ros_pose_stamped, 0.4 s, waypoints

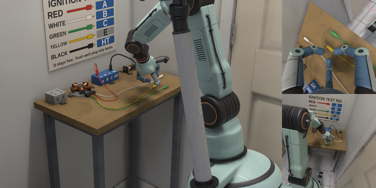R 387 -172 836, 4 -56 -83, -5 83 -56, 27, tips 0 -21 133, 19 11 133, -19 10 133. Base. Camera -608 1129 1480, 58 -71 -40, -77 -64 1
pose: {position: {x: 0.3875, y: -0.1724, z: 0.8363}, orientation: {x: -0.029, y: 0.956, z: -0.292, w: 0.010}}
gripper: {position: 0.0268}
thumb: {thumb_x: 0.0000, thumb_y: -0.0212, thumb_z: 0.1327}
index: {index_x: 0.0187, index_y: 0.0109, index_z: 0.1327}
middle: {middle_x: -0.0186, middle_y: 0.0104, middle_z: 0.1329}
base: {forward: 0.0000, left: 0.0000, turn_left: 0.000}

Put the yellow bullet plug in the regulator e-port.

pose: {position: {x: 0.3895, y: -0.1882, z: 0.8108}, orientation: {x: -0.034, y: 0.956, z: -0.292, w: 0.012}}
thumb: {thumb_x: 0.0000, thumb_y: -0.0214, thumb_z: 0.1330}
index: {index_x: 0.0185, index_y: 0.0108, index_z: 0.1326}
middle: {middle_x: -0.0187, middle_y: 0.0104, middle_z: 0.1329}
base: {forward: -0.0001, left: 0.0000, turn_left: 0.000}
